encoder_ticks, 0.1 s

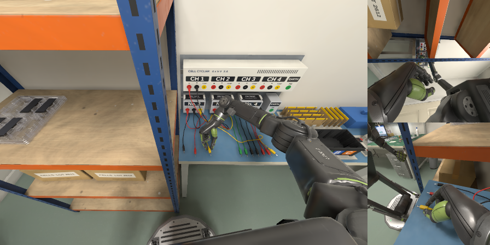R joints 61 32 -76 53 117 -92 -56, 427 -184 33, -64 -1 -77, 8 99 -8, 0, tips 15 37 124, 16 58 125, 6 44 64, -10 40 57, -21 40 52. L joints -45 13 12 76 145 -104 -17, 71 213 47, -6 -75 66, -96 22 15, 10, tips 15 -34 125, 21 -59 126, 4 -59 126, -13 -60 122, -28 -62 109. Torso joints 444. Base. Head -9 49. Camera 99 -11 610, 65 -10 -75, -15 -99 0
2740,2409,1184,2650,3380,1003,1416,0,15,37,124,16,58,125,6,44,64,-10,40,57,-21,40,52,1539,2191,2189,2913,3694,859,1852,10,15,-34,125,21,-59,126,4,-59,126,-13,-60,122,-28,-62,109,444,0,0,2048,1951,2601

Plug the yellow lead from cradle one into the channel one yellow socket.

2698,2537,1245,2824,3413,1153,1594,0,16,46,121,17,50,122,6,45,62,-10,42,56,-21,41,51,1539,2191,2189,2913,3694,859,1851,10,15,-34,125,21,-59,126,4,-59,126,-13,-60,122,-28,-61,109,444,0,0,2048,1951,2601
